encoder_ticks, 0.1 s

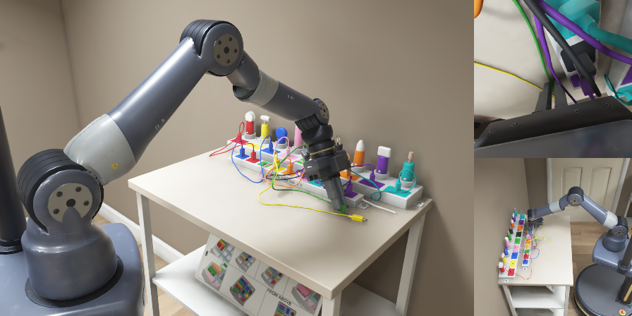R joints -19 61 56 -32 66 103, 653 88 17, 16 -46 -87, 94 33 -1, 9. Torso joints 435. Base. Camera 151 -653 481, 29 88 -37, 95 -31 0
1835,2741,2689,1685,2803,3223,9,435,0,0,2048

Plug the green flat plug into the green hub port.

1836,2734,2694,1685,2804,3221,0,435,0,0,2048
